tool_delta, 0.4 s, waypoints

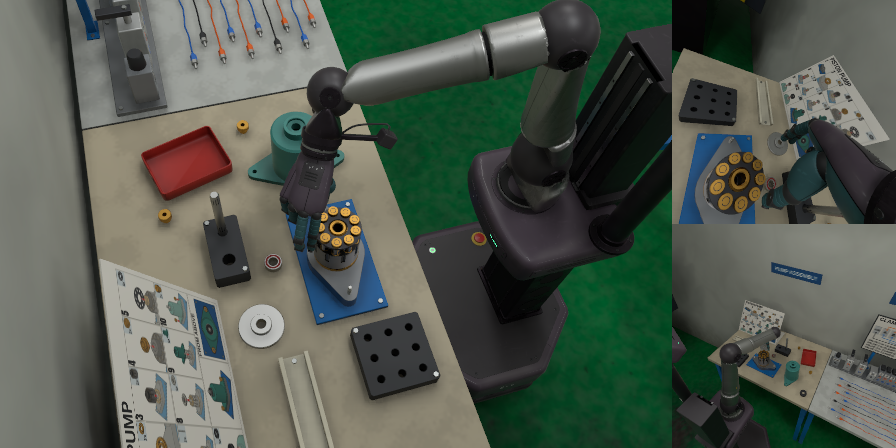R 7 978 550, 0 100 0, -30 0 -95, 84, tips 15 -3 125, 23 94 127, 7 98 126, -10 41 65, -22 39 59. Base. Camera 2022, 4 87 49, 100 -4 0

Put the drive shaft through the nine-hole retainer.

R410499482500500516469t500518500i500488499m500482500r500500500l500500500 B500500500
